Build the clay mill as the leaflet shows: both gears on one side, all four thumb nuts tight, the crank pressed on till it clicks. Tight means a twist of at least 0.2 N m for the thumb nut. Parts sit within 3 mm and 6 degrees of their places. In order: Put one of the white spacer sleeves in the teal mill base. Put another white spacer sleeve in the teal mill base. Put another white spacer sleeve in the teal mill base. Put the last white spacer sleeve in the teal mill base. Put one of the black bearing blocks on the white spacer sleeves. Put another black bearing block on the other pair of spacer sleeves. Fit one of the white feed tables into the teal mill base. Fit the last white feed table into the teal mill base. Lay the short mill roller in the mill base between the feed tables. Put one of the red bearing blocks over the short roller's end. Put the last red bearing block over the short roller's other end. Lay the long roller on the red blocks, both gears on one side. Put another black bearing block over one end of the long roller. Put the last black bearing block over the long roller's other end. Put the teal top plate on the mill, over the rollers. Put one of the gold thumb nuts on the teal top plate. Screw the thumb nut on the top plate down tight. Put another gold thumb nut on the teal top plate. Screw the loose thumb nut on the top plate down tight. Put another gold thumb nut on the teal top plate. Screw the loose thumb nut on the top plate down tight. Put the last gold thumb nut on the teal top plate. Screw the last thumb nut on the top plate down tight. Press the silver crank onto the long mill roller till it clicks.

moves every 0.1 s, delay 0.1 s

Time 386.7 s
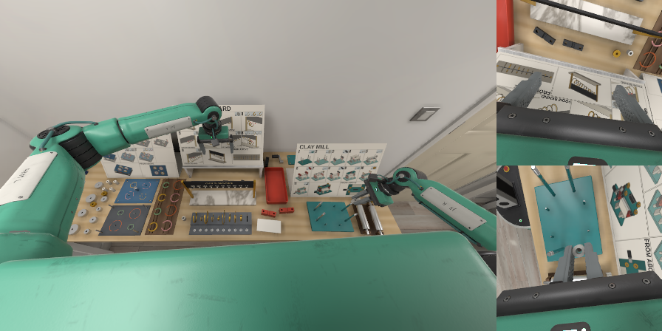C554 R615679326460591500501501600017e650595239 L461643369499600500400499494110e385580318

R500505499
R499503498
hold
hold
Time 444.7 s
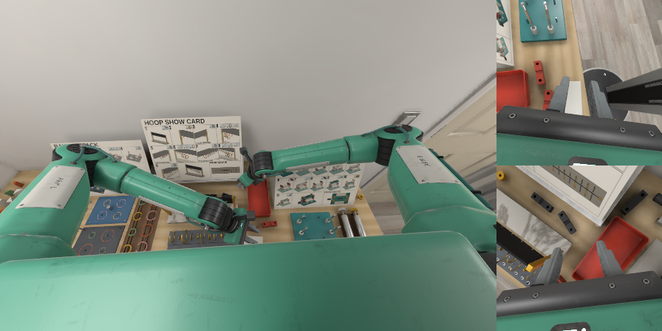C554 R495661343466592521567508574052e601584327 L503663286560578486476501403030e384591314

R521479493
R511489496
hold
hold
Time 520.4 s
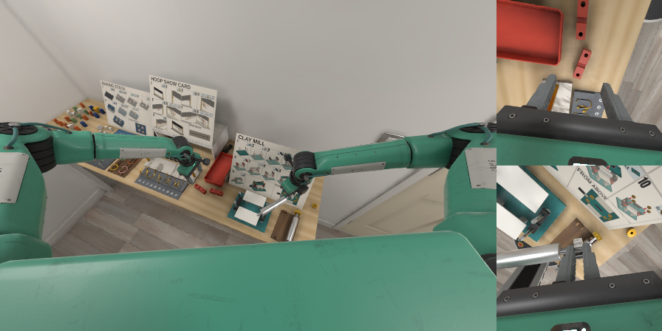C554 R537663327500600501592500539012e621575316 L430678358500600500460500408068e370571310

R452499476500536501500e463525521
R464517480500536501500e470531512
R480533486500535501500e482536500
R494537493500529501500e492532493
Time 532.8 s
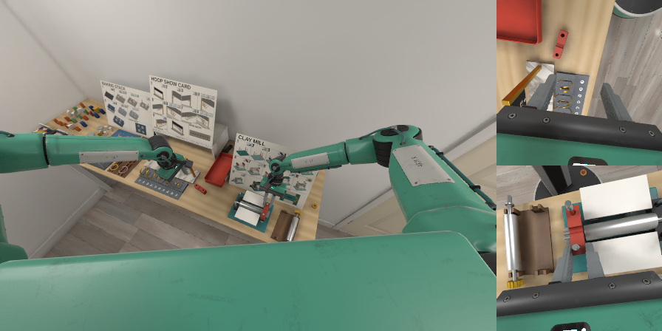C554 R518694326481586453408501539019e597588327 L418666346501600500460500408068e356561297

R500502499500501500515
R500502499500501500513
hold
hold
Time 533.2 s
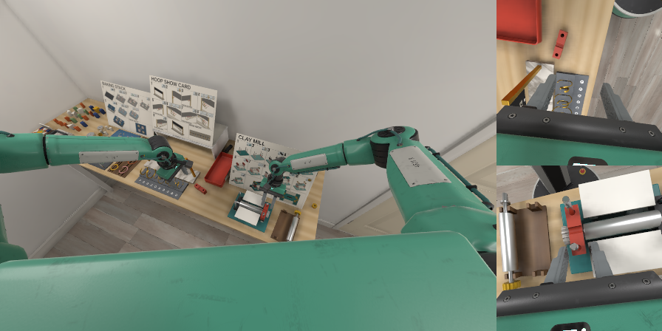C554 R518695327481586453408501540032e597589327 L418666346501600500460500408068e357561297

R501496498 L502501499500500500470
R501486498 L507512504501503500500
R501474499 L514526510501506500500
R501463500 L519539516500509500500
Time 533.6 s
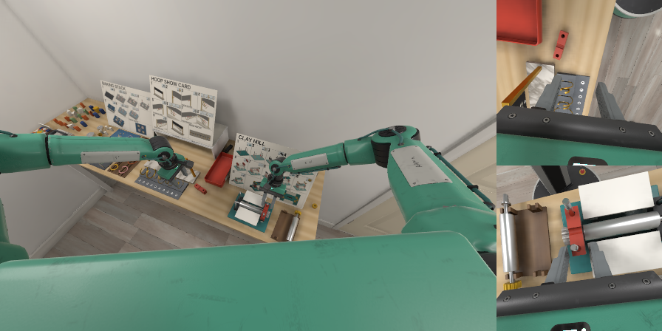C554 R518689327481586454408501540032e600585328 L421671349501600500457500410038e360565301

R503459497 L523545520500511501500
R511463489e518475497 L520540517501509501500e533525525
R521471479 L516529512501507500500
R530482470 L508515505501504500500
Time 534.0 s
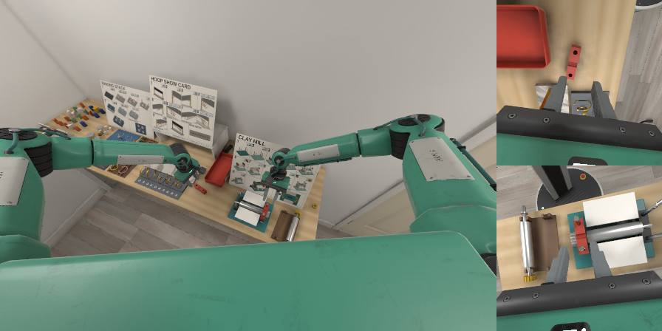C555 R522674322481586454408501540032e608575325 L429688356500600500445500416038e372575309

R534493466 L503504500
R529499470
R521500479
R511500489
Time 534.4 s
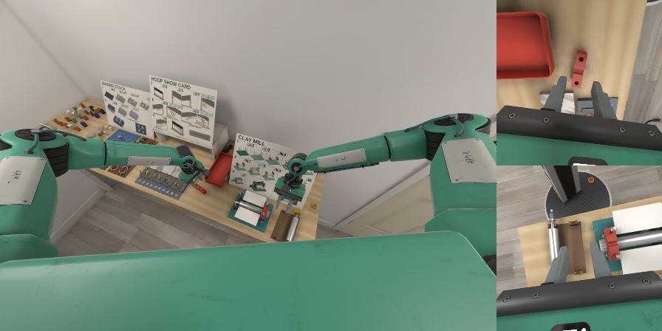C554 R534673311480586454408500540032e619572318 L429689357500600500444500417038e373576311

hold
hold
hold
hold
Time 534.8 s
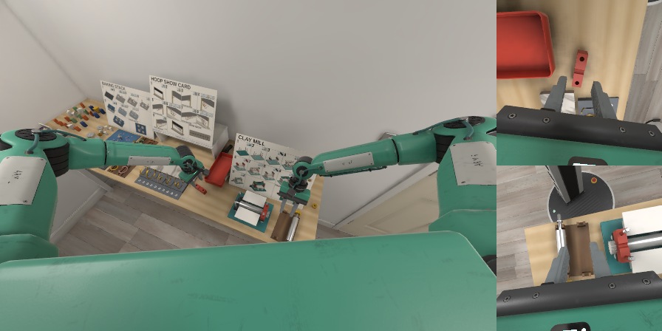C554 R535673310481586453408501540032e621572317 L429689357500600500444500417038e373576311

hold
hold
R500499499 L499499498
hold
hold
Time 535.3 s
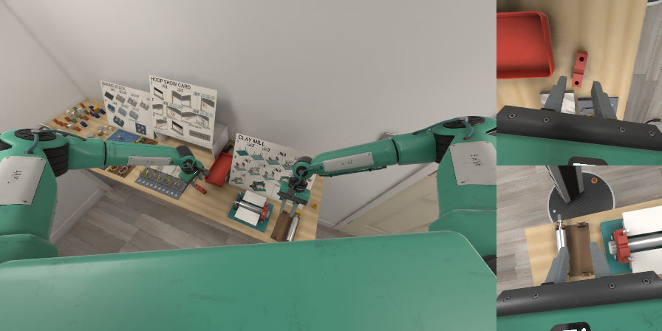C554 R535673310481586453408501540032e621572317 L429689356500600500444500417038e373576311

hold
L500510500
L499522501500501500500
L498528500
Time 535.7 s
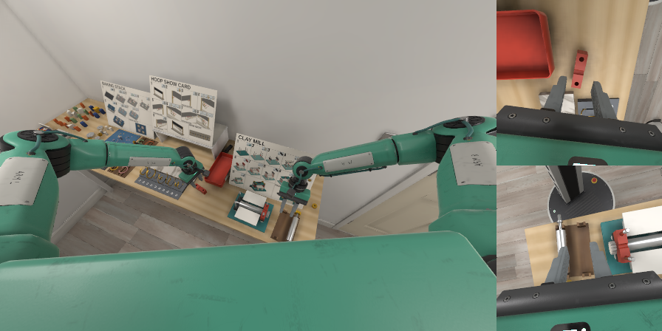C554 R535673310481586453408501540032e621572317 L429695357500600500443500418038e375579311

L499527500
L500524499
L500519499
L500512499
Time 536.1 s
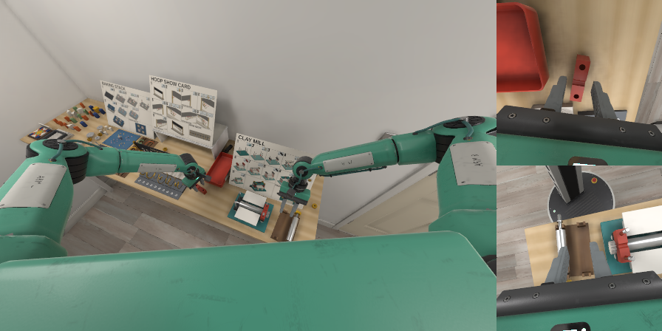C554 R535673310481586453408501540032e621572317 L429704357500600500443500418038e378586311

L500506499
hold
hold
L500499499500500500462
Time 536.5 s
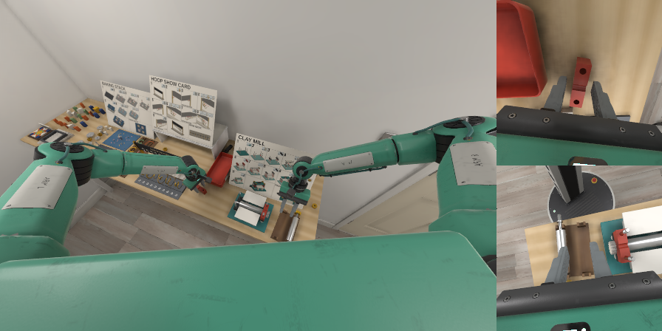C554 R535673310481586453408501540032e621572317 L429706357500600500443500418038e379587311

hold
hold
hold
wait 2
L499484498
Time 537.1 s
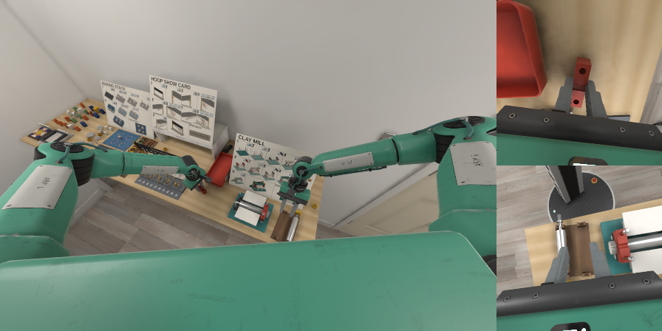C554 R535673310481586453408501540032e621572317 L429706357500600500443500418019e379587311

L500467498501501500500
L505456496501505499500e488472501
L512455492500511500500
L526458487499523500500
